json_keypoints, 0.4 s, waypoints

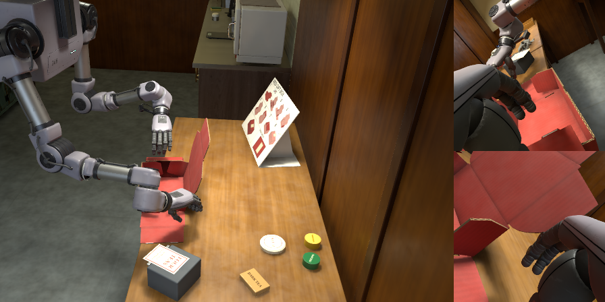R 562 -180 850, 23 30 -93, 45 81 37, 44, tips 15 17 124, 23 76 126, 5 76 125, -13 76 122, -34 77 109. L 364 102 915, 2 -29 -96, -35 90 -27, 56, tips 15 -11 124, 24 -82 126, 5 -83 125, -14 -83 122, -36 -83 110. Base. Camera 878 -1340 1763, -14 86 -49, 98 18 5
{"right": {"points": [534.4, -216.1, 960.9, 547.7, -206.4, 837.8, 576.8, -154.4, 861.8], "thumb": [14.8, 16.9, 124.3], "index": [23.1, 76.3, 125.7], "middle": [5.0, 75.9, 125.1], "ring": [-13.4, 76.3, 122.1], "little": [-34.5, 77.5, 108.8]}, "left": {"points": [362.2, 136.4, 1030.5, 351.1, 136.4, 905.1, 377.4, 68.0, 925.9], "thumb": [14.9, -11.1, 124.2], "index": [23.7, -82.1, 125.5], "middle": [5.0, -82.5, 125.2], "ring": [-14.0, -82.7, 121.6], "little": [-35.5, -82.5, 109.7]}, "base": [0.0, 0.0, 0.000]}

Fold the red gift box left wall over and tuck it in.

{"right": {"points": [487.1, -189.4, 992.5, 517.5, -174.2, 873.0, 519.4, -115.3, 898.2], "thumb": [14.7, 17.1, 124.3], "index": [23.1, 76.5, 125.7], "middle": [5.0, 75.9, 125.3], "ring": [-13.4, 76.5, 122.1], "little": [-34.2, 77.5, 108.9]}, "left": {"points": [359.7, 143.6, 1026.6, 350.3, 140.1, 901.1, 375.9, 72.3, 924.1], "thumb": [14.8, -10.8, 124.2], "index": [23.7, -82.3, 125.5], "middle": [5.0, -82.6, 125.2], "ring": [-14.0, -82.9, 121.6], "little": [-35.6, -82.5, 109.7]}}
